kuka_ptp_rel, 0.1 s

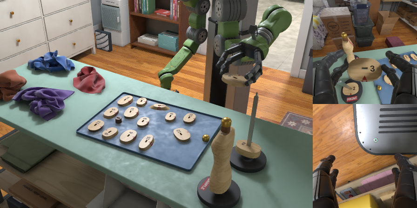R joints -8 -51 38 69 162 66 80, 179 -182 436, 0 0 -100, 0 100 0, 126, tips 18 -74 147, 18 74 147, -18 74 147, -18 -74 147. L joints 72 2 85 56 88 -119 99, 413 621 1114, 84 21 -50, 25 -97 1, 91, tips 18 53 147, 18 -54 147, -18 -48 147, -18 48 148. Torso joints 578. Base. Camera 1134 1383 1627, -42 -74 -52, -87 50 -1

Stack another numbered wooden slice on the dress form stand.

L: PTP_REL {A1 1.20, A2 1.27, A3 -0.99, A4 -0.71, A5 -1.98, A6 1.36, A7 -0.43}
L: GRIP(91.4)
